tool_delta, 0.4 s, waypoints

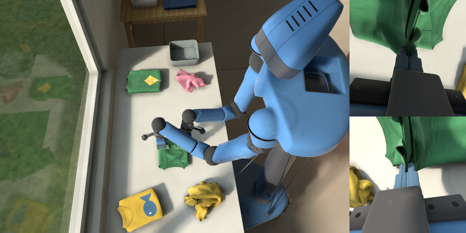R -23 1561 871, -15 97 -21, -6 20 98, 3. L -145 1561 869, 0 100 1, 6 1 -100, 7. Base. Camera 1676, -4 83 56, 100 5 0

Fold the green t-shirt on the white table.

R495476537489493499499 L499531530515500498499 B500500500
